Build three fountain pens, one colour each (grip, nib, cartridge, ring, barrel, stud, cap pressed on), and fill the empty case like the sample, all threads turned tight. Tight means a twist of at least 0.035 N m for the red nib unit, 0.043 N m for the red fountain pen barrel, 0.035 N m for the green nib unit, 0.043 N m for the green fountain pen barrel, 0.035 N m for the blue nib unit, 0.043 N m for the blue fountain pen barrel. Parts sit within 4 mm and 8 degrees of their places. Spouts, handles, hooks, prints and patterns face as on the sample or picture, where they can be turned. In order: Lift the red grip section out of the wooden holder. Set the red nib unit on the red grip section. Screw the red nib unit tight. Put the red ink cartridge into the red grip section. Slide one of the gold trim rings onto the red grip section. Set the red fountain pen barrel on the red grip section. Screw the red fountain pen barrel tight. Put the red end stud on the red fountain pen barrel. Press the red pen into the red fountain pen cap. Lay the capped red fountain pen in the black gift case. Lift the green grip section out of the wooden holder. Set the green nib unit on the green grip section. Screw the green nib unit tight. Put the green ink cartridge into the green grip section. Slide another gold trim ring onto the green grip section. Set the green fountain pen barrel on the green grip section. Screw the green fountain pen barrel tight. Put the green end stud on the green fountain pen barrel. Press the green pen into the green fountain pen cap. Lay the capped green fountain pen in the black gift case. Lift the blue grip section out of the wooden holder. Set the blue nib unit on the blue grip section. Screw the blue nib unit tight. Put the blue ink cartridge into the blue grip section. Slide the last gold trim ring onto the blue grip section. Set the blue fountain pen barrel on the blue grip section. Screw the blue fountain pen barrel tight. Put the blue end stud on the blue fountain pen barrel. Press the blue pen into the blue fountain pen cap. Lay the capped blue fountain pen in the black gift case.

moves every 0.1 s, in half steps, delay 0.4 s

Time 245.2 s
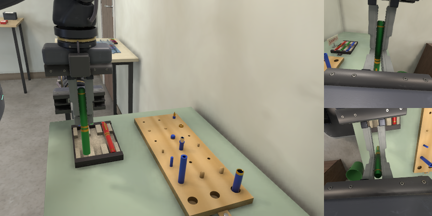C525 R460556355500600500595500533019e425446306 L460559354536500407407500464013e428488440

R506498483 L497498501500500500497
R517500473 L497498501501500498497
R532502466e508510484 L497500501501500498497
R550506484 L498502504507500503497
R564510511 L498506508516500508497
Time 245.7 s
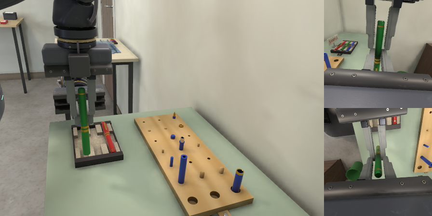C525 R460556354500600500594500533022e425446306 L461559354536500407407500464013e428488440

R573514537 L497512516533500514500
R576514554 L495522524550500520500
R575514560501498498500 L493526534559500521500e449406458
R575514565 L493528543562500523497e447414453
